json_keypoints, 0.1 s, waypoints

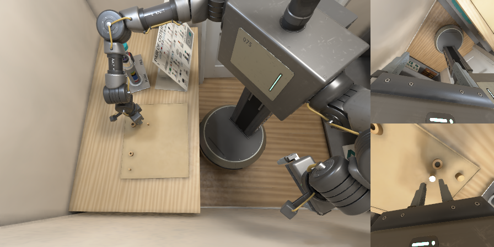R 538 -291 77, 0 0 -100, 8 -100 0, 33. L 304 317 471, -11 0 -99, -23 -97 3, 110. Base. Camera 530 178 1045, -17 -29 -94, -79 62 -5
{"right": {"points": [538.6, -291.7, 196.8, 536.1, -265.2, 76.9, 540.5, -317.5, 76.7]}, "left": {"points": [317.1, 317.4, 590.3, 289.0, 253.7, 472.9, 319.2, 380.1, 469.1]}, "base": [0.0, 0.0, 0.000]}

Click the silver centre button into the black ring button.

{"right": {"points": [538.8, -293.0, 184.8, 536.3, -266.4, 64.9, 540.9, -318.8, 64.7]}, "left": {"points": [316.7, 317.3, 589.7, 289.4, 253.3, 472.2, 318.7, 379.9, 468.5]}, "base": [0.0, 0.1, 0.000]}
